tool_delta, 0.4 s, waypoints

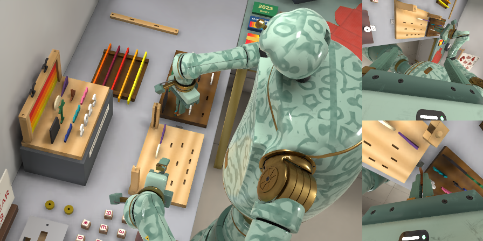R 135 1546 1220, 0 100 0, -58 0 82, 5. L 63 1330 802, 19 64 75, 16 -77 62, 110. Base. Camera 1628, 7 80 60, 100 -9 0

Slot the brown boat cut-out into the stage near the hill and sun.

R555457522500501437495 L500500500 B500500500
